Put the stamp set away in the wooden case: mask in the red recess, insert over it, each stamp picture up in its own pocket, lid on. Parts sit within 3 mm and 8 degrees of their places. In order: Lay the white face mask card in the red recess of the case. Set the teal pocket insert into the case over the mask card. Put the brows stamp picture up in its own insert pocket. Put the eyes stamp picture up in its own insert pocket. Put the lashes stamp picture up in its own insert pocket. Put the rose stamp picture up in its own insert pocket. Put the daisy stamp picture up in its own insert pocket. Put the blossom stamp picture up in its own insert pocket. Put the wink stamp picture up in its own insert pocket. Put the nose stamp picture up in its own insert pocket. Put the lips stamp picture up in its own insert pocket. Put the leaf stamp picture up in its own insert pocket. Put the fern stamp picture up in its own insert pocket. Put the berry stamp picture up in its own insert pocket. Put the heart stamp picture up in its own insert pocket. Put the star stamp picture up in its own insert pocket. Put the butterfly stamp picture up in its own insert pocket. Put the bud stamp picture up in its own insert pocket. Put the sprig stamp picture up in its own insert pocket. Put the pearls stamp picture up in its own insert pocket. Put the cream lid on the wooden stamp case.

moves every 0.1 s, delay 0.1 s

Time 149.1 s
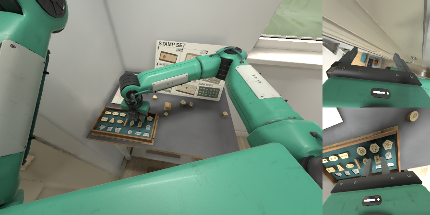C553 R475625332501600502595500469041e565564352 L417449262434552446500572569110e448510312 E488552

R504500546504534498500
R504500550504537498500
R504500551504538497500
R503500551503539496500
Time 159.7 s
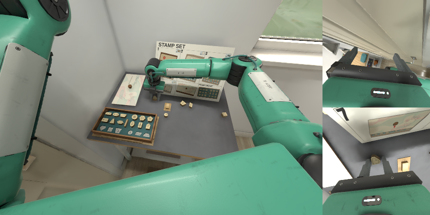C553 R492638375500600500598500479035e581571349 L417451262434552445500573569110e448511312 E488552

hold
hold
R498496497
R494491495500498500494
R485482488500495500500
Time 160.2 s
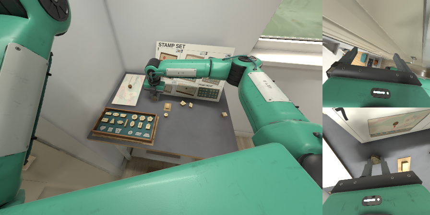C553 R492637375500600500598500479025e580570349 L417451262434552445500573569110e448511312 E488552

R472471477500490499500
R460469467501486499500
R452477461500483500500
R449488459500482500500e454494503
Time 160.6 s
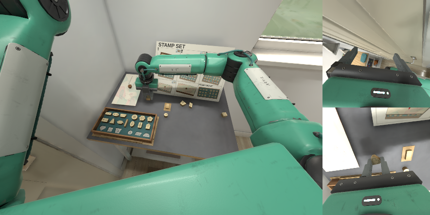C553 R478627364500600500600500495025e568565351 L417451262434552445500573569110e448512312 E488552

R448495458500482500500e450497500
R448498458500482500500e450499497
R449498459500482501500e449501494
R450500457500481501500
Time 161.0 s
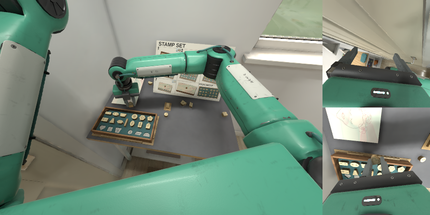C553 R456624347501600500597499523025e546563350 L417450262434552445500572569110e449511312 E488552

R449499458500481501500
R451499460500483500500
R457499464500485500500
R468500472500488501500
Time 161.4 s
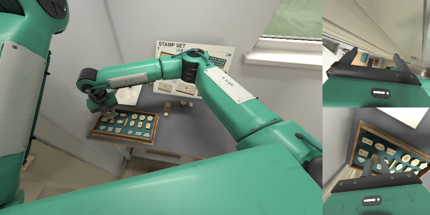C553 R435624330501600500588499547025e523564344 L417450262434552445500573569110e449511312 E488552

R481502484500493501500
R492504493500497501500
R499508498
R501509499
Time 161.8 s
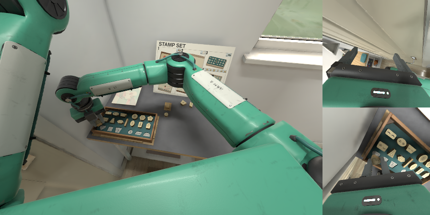C553 R427626324500600500583500556025e518565341 L417450262434552446500572569110e449511312 E488552

R501506499
R501503499
hold
hold
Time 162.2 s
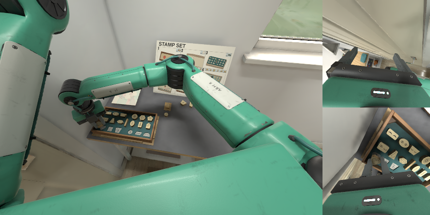C553 R427629324500600500583500556025e518566341 L417450262434552445500573569110e449511312 E488552

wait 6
R501501500500499500500
R501503500
R501506499
R501507499
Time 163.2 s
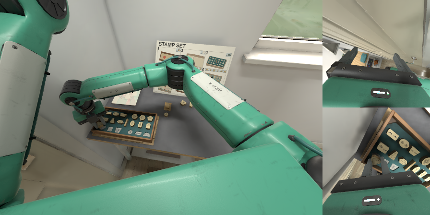C553 R427630324500600500583500556025e518567341 L417450262434552445500572569110e449511312 E488552

R501507499
R501507499
R501506499
R501504499
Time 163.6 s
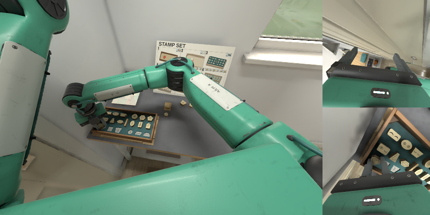C553 R427633324500600500583500556025e518569341 L417450262434552445500572569110e449511312 E488552

hold
R501500499
hold
hold
R501500499500500500510
